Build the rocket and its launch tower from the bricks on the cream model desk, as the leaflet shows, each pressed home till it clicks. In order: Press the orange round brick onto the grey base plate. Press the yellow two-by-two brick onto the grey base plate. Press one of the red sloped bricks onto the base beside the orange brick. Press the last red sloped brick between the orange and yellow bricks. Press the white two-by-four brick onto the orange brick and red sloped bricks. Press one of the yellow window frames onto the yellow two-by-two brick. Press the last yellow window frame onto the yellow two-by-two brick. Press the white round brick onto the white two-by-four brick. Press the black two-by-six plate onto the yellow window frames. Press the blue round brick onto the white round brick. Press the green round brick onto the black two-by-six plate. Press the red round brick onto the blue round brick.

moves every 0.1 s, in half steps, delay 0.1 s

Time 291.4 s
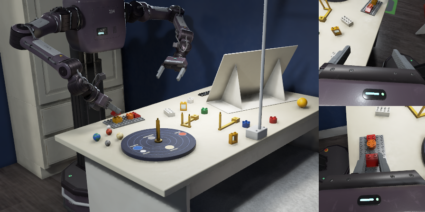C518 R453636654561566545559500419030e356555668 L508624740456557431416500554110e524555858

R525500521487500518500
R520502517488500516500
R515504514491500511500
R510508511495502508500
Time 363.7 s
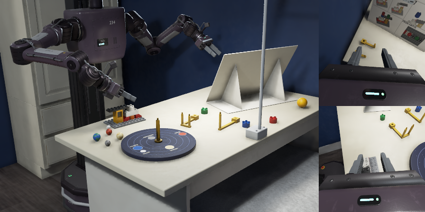C518 R471623656573557538547500411044e354572669 L580607796566561456444500417051e489604869

R497500501500502500500
hold
L497498501
B500500499
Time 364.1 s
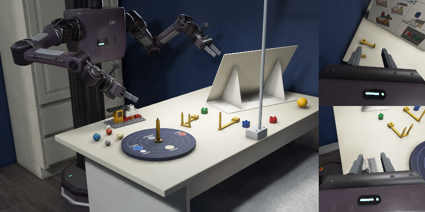C518 R471624656573558537545500411044e355573669 L580607796566561455444500417051e489604869

B501498492
B501496479
B502493465
B503490452
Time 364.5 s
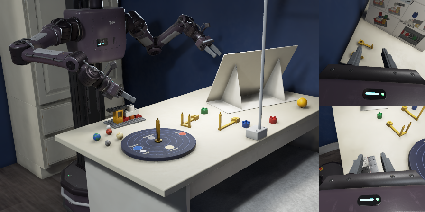C518 R468624654574558535543500410044e351573670 L580607791564561453441500419051e491604866

B503487441
B503486434
B504485430
B504485430
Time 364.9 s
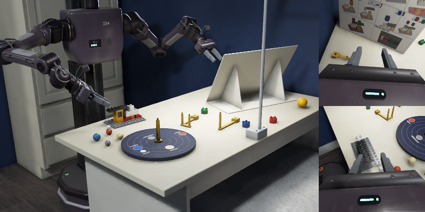C518 R440624641579558521526500404044e328573678 L574607757555561443428500430051e500604847

B504486432
R500498502 B503487438
B503489447
B502491459
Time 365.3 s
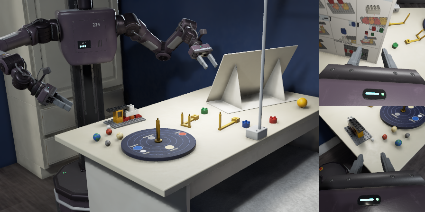C518 R404624633582558505506500400044e303573692 L560607718542561433415500447051e506604821

B501494472
B501497486
hold
hold
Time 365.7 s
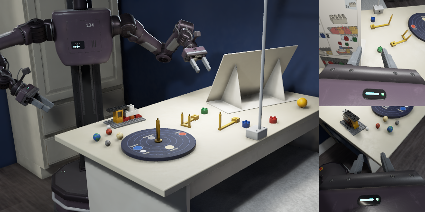C518 R388624632582557497496500400044e292573700 L551606702536561429411500455051e507604810

hold
hold
hold
L491512481498492498500
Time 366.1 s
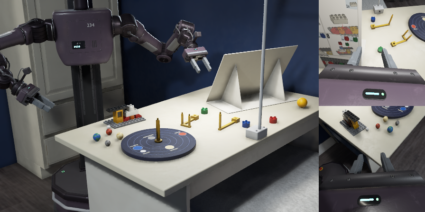C518 R389624632582558497496500400044e293573700 L551607702536561429411500455051e507604810

L486530459494484498500
L483540441492478496500
L478544433492476494500
L472544426492478496500
